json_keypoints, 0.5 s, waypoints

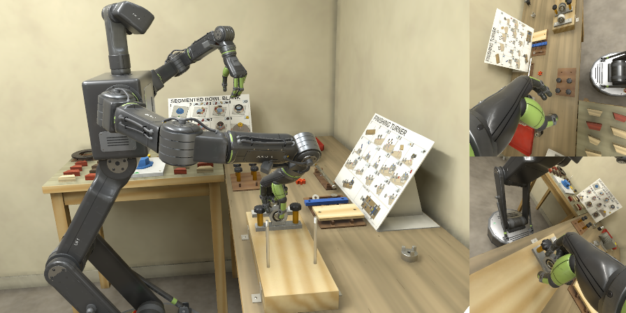R 451 -341 935, 0 0 -100, -50 87 1, 23, tips 15 18 124, 16 69 125, 6 44 74, -10 40 66, -21 39 60. L 380 299 1172, -21 27 -94, -58 74 34, 40, tips 15 -19 124, 23 -75 126, 6 -74 125, -10 -41 66, -21 -39 60. Base. Camera 303 -1345 1407, 5 95 -29, 100 -7 -5
{"right": {"points": [451.7, -341.6, 1055.4, 462.0, -359.9, 935.2, 440.6, -322.3, 935.5], "thumb": [14.7, 17.9, 124.2], "index": [16.1, 68.8, 124.7], "middle": [6.0, 43.7, 74.0], "ring": [-10.4, 40.0, 66.2], "little": [-21.2, 39.1, 59.5]}, "left": {"points": [404.9, 266.1, 1285.1, 362.5, 321.2, 1182.8, 397.6, 276.8, 1162.1], "thumb": [15.2, -19.4, 124.1], "index": [23.3, -74.7, 125.6], "middle": [6.1, -74.5, 125.0], "ring": [-9.9, -40.7, 65.7], "little": [-21.4, -38.8, 59.7]}, "base": [0.0, 0.0, 0.000]}

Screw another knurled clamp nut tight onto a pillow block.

{"right": {"points": [454.4, -337.2, 1054.8, 465.6, -357.1, 934.7, 442.3, -316.2, 935.0], "index": [15.6, 76.4, 126.0], "middle": [5.9, 43.9, 73.7], "ring": [-10.4, 39.9, 66.2], "little": [-21.5, 39.0, 59.5]}, "left": {"points": [404.3, 264.7, 1285.6, 362.1, 319.8, 1183.2, 397.2, 275.4, 1162.6], "thumb": [14.4, -19.0, 124.2], "ring": [-10.0, -40.9, 65.3], "little": [-21.2, -38.8, 59.7]}, "base": [-0.1, 0.1, 0.000]}
